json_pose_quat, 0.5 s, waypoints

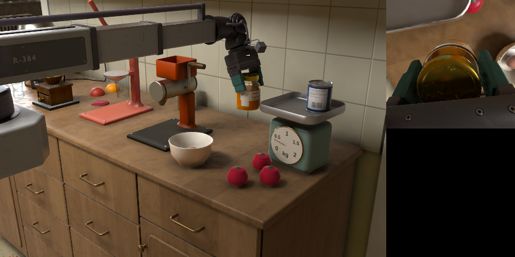R 786 -140 223, -3 -39 -92, -100 9 0, 69. Camera -239 -869 554, 68 64 -35, 68 -73 -1
{"arm": {"position": [0.786, -0.140, 0.223], "rotation": [0.147, 0.661, -0.723, 0.134], "gripper": 0.069}}

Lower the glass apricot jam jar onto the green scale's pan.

{"arm": {"position": [0.786, -0.141, 0.288], "rotation": [0.140, 0.662, -0.725, 0.128], "gripper": 0.059}}
